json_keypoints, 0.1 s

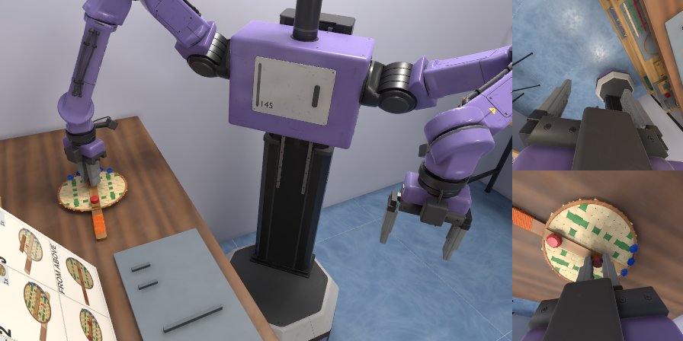R 341 -473 37, 0 0 -100, -14 -99 0, 20. L 478 317 225, 0 0 -100, 0 -100 0, 94. Base. Camera 1048 184 712, -79 -22 -58, -31 95 6
{"right": {"points": [340.4, -472.4, 156.7, 343.9, -452.8, 36.7, 338.2, -492.8, 36.8]}, "left": {"points": [478.3, 317.5, 344.9, 478.3, 260.5, 224.9, 478.3, 374.5, 224.9]}, "base": [0.0, 0.0, 0.000]}

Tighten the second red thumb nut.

{"right": {"points": [340.7, -472.6, 155.6, 347.6, -465.5, 35.6, 334.3, -480.9, 35.6]}, "left": {"points": [478.4, 317.2, 345.0, 478.4, 260.2, 225.0, 478.4, 374.2, 225.0]}}
